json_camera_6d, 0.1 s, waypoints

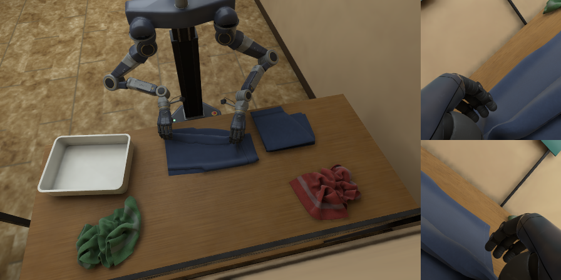R -218 -26 1226, 8 87 48, 9 48 -87, 40, tips 15 19 124, 21 75 125, 4 72 125, -13 74 122, -28 75 110. L 120 -6 1208, -10 85 52, 21 -49 85, 41, tips 15 -18 125, 21 -75 125, 4 -74 125, -12 -74 122, -28 -73 110. Base. Camera 1079, -1 -50 -86
{"right": {"position": [-0.218, -0.026, 1.226], "rotation": [0.993, -0.111, 0.045, 0.093, 0.476, -0.874], "gripper": 0.040, "thumb": [0.015, 0.019, 0.124], "index": [0.021, 0.075, 0.125], "middle": [0.004, 0.072, 0.125], "ring": [-0.013, 0.074, 0.122], "little": [-0.028, 0.075, 0.110]}, "left": {"position": [0.120, -0.006, 1.208], "rotation": [-0.974, -0.188, 0.128, 0.206, -0.491, 0.846], "gripper": 0.041, "thumb": [0.015, -0.018, 0.125], "index": [0.021, -0.075, 0.125], "middle": [0.004, -0.074, 0.125], "ring": [-0.012, -0.074, 0.122], "little": [-0.028, -0.073, 0.110]}, "base": [0.000, 0.000, 0.000]}

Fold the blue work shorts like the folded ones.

{"right": {"position": [-0.219, -0.030, 1.224], "rotation": [0.993, -0.107, 0.051, 0.100, 0.520, -0.848], "gripper": 0.041, "thumb": [0.015, 0.019, 0.124], "index": [0.021, 0.075, 0.125], "middle": [0.004, 0.074, 0.125], "ring": [-0.013, 0.074, 0.122], "little": [-0.028, 0.076, 0.109]}, "left": {"position": [0.120, -0.011, 1.206], "rotation": [-0.973, -0.191, 0.130, 0.214, -0.536, 0.816], "gripper": 0.040, "thumb": [0.015, -0.019, 0.125], "index": [0.021, -0.075, 0.125], "middle": [0.004, -0.074, 0.125], "ring": [-0.013, -0.075, 0.121], "little": [-0.028, -0.077, 0.109]}, "base": [0.000, 0.000, 0.000]}
